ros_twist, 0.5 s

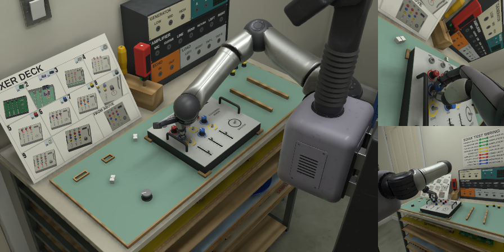R 468 -60 67, -3 -6 -100, 64 -77 3, 8, tips 13 30 104, 20 50 105, 5 51 105, -8 36 47. Base. Camera -123 820 970, 42 -65 -64, -84 -54 0

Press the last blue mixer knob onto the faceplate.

twist: {linear: {x: 0.000, y: 0.000, z: 0.000}, angular: {x: 0.00, y: 0.01, z: -0.03}}
gripper: {position: 0.000}
thumb: {thumb_x: -0.001, thumb_y: -0.005, thumb_z: 0.003}
index: {index_x: 0.000, index_y: 0.002, index_z: 0.002}
middle: {middle_x: 0.000, middle_y: 0.004, middle_z: 0.003}
ring: {ring_x: 0.000, ring_y: 0.000, ring_z: 0.000}
cmd_vel: {linear: {x: 0.000, y: 0.000}, angular: {z: 0.000}}
